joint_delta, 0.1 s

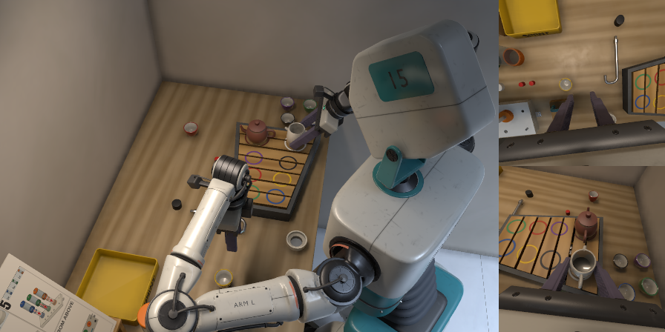R joints 117 68 -122 136 -114 51 48, 447 -190 77, 51 28 -81, 49 -87 0, 57. L joints 105 59 -85 129 -72 99 -77, 330 220 137, 0 0 -100, 52 -86 0, 41. Torso joints 292. Base. Camera -95 645 1159, 41 -47 -78, -76 -65 -1

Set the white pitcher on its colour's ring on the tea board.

R487497497498481493510492 B500500500
